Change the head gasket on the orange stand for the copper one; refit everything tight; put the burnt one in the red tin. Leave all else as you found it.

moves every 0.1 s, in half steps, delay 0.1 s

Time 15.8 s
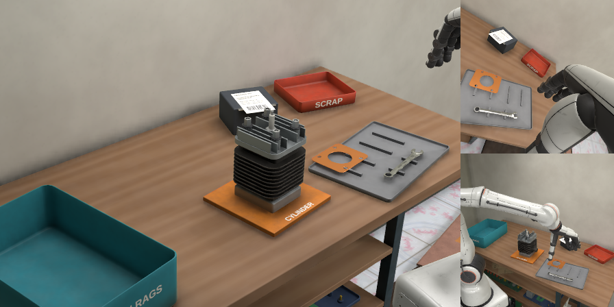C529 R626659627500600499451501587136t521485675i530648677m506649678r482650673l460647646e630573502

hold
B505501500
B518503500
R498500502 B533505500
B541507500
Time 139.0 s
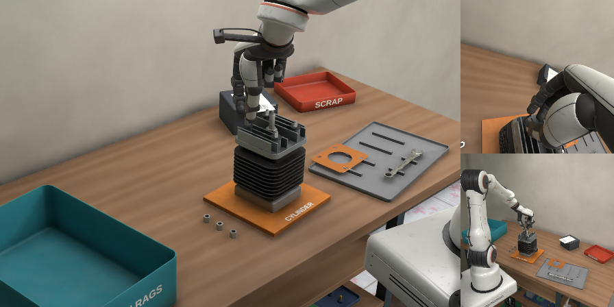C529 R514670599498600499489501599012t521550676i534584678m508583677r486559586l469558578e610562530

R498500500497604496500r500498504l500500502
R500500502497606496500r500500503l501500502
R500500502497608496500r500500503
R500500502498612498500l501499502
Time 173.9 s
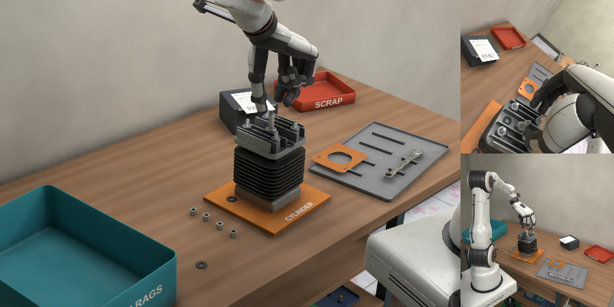C529 R526664599500600500567500574041t522535677i533598678m509597678r486557594l470555584e598565534

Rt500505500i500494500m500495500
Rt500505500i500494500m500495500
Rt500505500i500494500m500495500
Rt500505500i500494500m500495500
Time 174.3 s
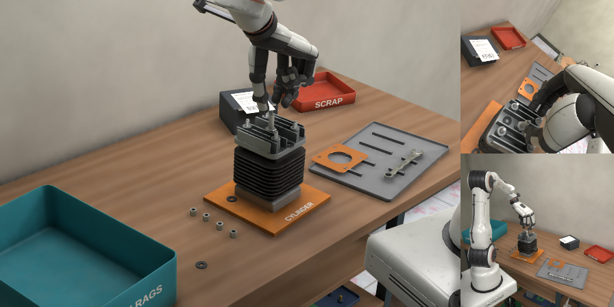C529 R526664599500600500567500574030t522540677i533592678m509592678r486557594l470555584e598565534

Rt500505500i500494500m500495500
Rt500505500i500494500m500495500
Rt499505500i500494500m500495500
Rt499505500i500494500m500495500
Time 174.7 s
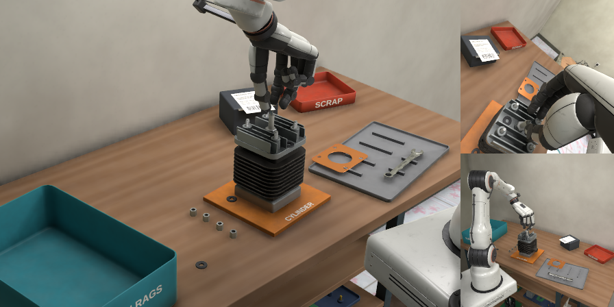C529 R526664599500600500567500574015t522547677i533583679m509585678r486557594l470555584e598565534

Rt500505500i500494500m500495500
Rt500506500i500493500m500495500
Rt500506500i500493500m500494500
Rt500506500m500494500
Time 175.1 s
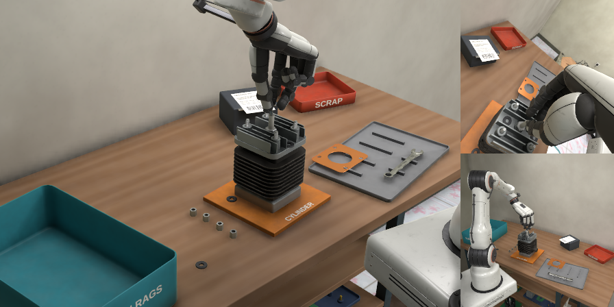C529 R526664599500600500567500574004t521553677i534577679m509579678r486557594l470555584e598565534

Rt500497500i500507500m500504500
Rt500490500i500515501m500512500
Rt500484500i500518500m500517500
Rt500482500i500517500m500518500
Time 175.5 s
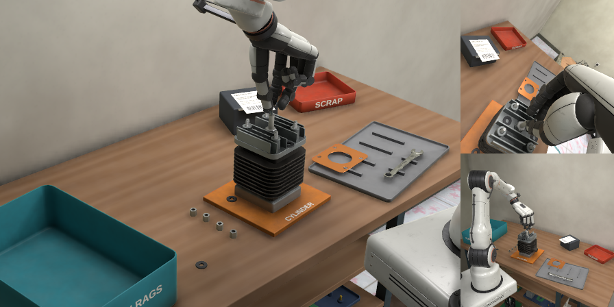C529 R526664599500600500567500574013t521549677i534584679m509584678r486557594l470555584e598565534

Rt500482500i500517499m500518500
Rt500482499i500518499m500518499
Rt500482500i500519500m500518500
Rt500481500i500518500m500517500
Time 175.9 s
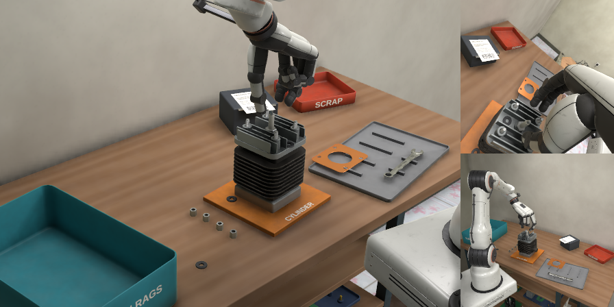C529 R526664599500600500567500574063t521525677i534609678m509610678r486557594l470555584e598565534

Rt500481500i500518500m500517500
Rt500482500i500517500m500517500
Rt500482500i500518500m500518500
Rt500484500i500513500m500516500
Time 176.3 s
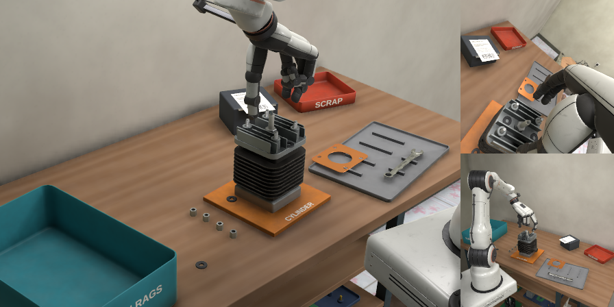C529 R526664599500600500567500574103t521504677i534629679m509629678r486557594l470555584e598565534

Ri500510500
hold
Ri500502500
R502496500
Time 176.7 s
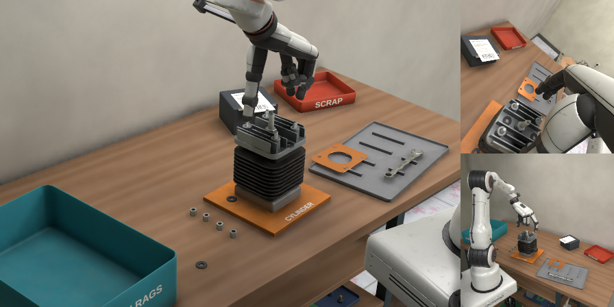C529 R526664599500600500567500574129t521491677i534642679m509642678r486557594l470555584e598565534

hold
R502494500
hold
R504496499
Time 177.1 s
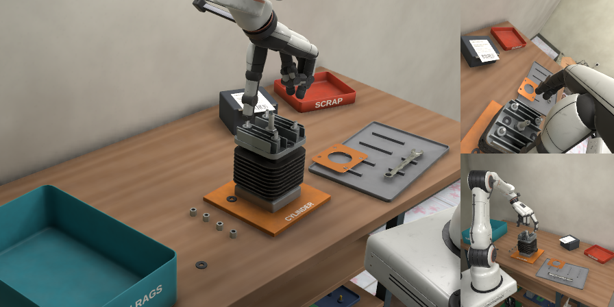C529 R526663599500600500567500574129t521491677i534642679m509642678r486557594l470555584e598565534

R504496499
R502494502
R502494502
R502496500
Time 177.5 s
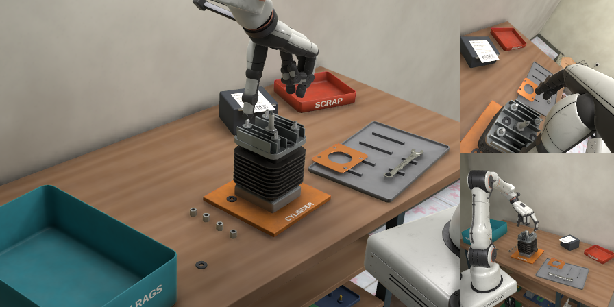C529 R526663599500600500567500574129t521491677i534642679m509642678r486557594l470555584e598565534

R504496499
R504496499
R502494500
hold
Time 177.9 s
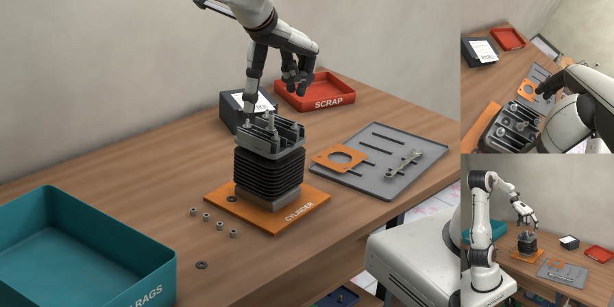C529 R526662599500600500567500574129t521491677i534642679m509642678r486557594l470555584e599565534

R502496500
hold
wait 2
R504506499
R502516500
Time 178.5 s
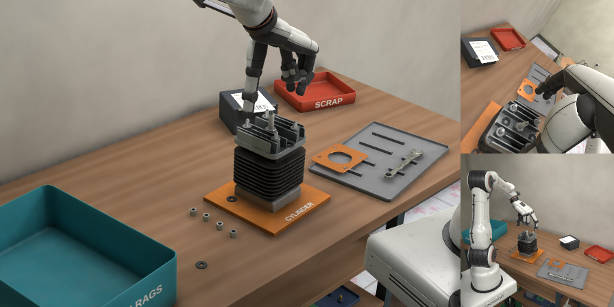C529 R526662599500600500567500574129t521491677i534642679m509642678r486557594l470555584e598565534

R502532500
R502544500
R502550500
R502548502
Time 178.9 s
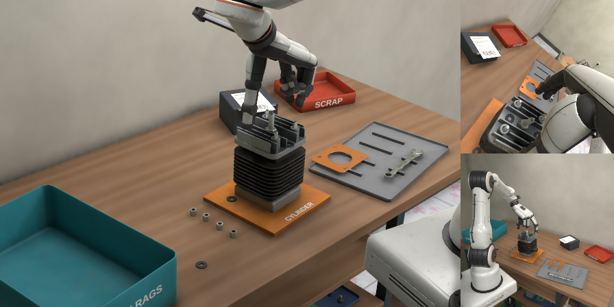C529 R526671599500600500567500574129t521491677i534642679m509642678r486557594l470555584e595566535

R502542500
R502534500t500502500i500499500m500497500
R502520500t500504500i500497500m500495500
R502510500m500495500
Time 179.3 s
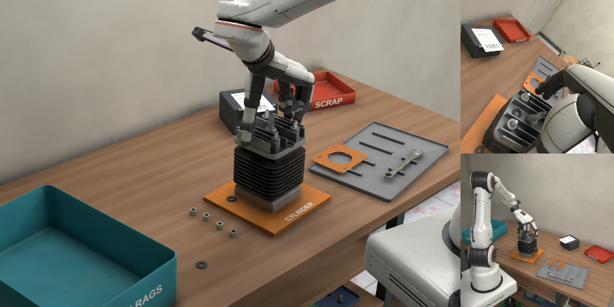C529 R526679599500600500567500574127t521492677i534641679m509640678r486557594l470555584e593567536

Rt500503499i500497499m500495500
Rt500503499i500497499m500495500
Rt500504500i500497500m500495500
Rt500506500i500495500m500495500
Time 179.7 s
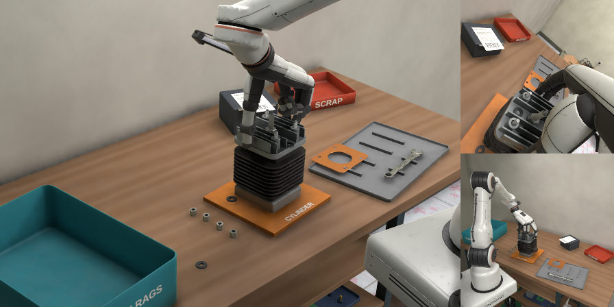C529 R526680599500600500567500574117t521497676i534636678m509634678r486557594l470555584e592567537

Rt500507500i500494500m501500500
Ri500496500m500501500
Rt500501500i501500500m500499500
Rt500510501i500496501m500493500r500500498l500501499
Rt501520501i499490501m500489500r500500496l501501496
Rt501527500i499486501m500486499r500500496
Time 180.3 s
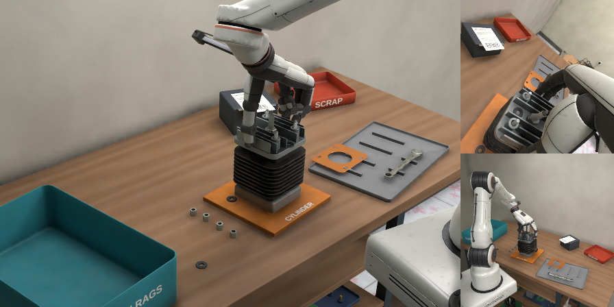C529 R526680599500600500567500574108t521503677i534633678m509633678r486557593l470556584e592567537

Rr500500496l501501496
R504496501t501526500i499486501m500486499r500500496l501501497
R504490501r500501496l501501497
R502480500r500501496l500501497
